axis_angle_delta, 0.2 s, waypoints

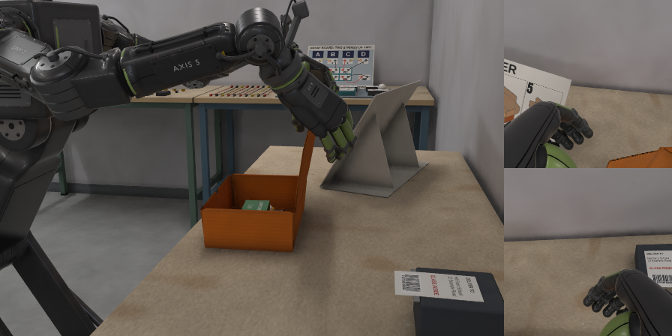R 670 -236 258, -13 69 -71, 93 -17 -33, 56, tips 15 11 124, 21 82 125, 4 83 126, -13 83 121, -27 85 109. L 622 226 264, 7 -70 -71, -98 -20 10, 56, tips 15 -11 124, 21 -82 125, 4 -83 125, -13 -83 122, -28 -85 109. Base. Camera 736 -1128 434, -20 95 -25, 98 20 -2

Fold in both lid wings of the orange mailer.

right position: -2.3 0.9 -0.9; rotation: -0.03 -1.00 -0.08 6.9; thumb: 0.0 0.0 0.0; middle: 0.0 0.0 0.0; ring: 0.0 0.1 0.1; little: 0.0 0.0 0.0
left position: 0.6 -2.6 -2.3; rotation: 0.09 0.70 0.71 3.4; gripper: 5.7; thumb: 0.0 0.0 0.0; index: 0.0 -0.1 0.0; middle: 0.0 0.0 0.0; ring: 0.0 0.0 0.0; little: 0.0 -0.1 0.0
base: 0.0 0.0 0.0
